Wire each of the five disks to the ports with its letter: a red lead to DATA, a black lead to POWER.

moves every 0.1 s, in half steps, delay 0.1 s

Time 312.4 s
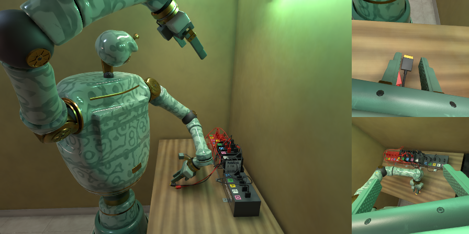C520 R513505407552569550544528415110e435496336 L491666464428568515520500598032e516600521

L489528501
L496520501
L497514501
hold
L500502500
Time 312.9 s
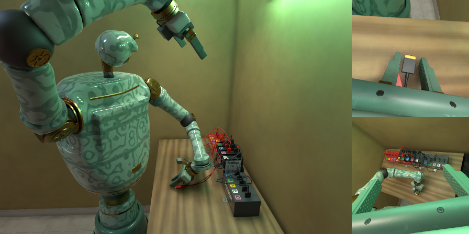C520 R513505407552569550544528415110e435496336 L489673464429568516521500598032e514603519

hold
L500500500500500500468
hold
hold
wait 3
L501482498501496498500
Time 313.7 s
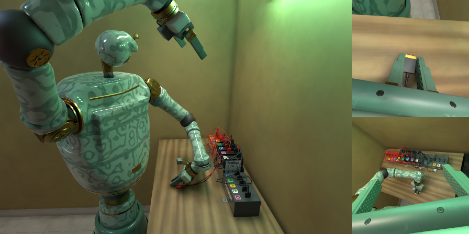C520 R513505407552569550544528415110e435496336 L489673464428568516521500598021e514603519

L500466492501488498500
L503468478500478500500
L504480466499470502500
L507490458499466502500
L507498456500464500500e487508507
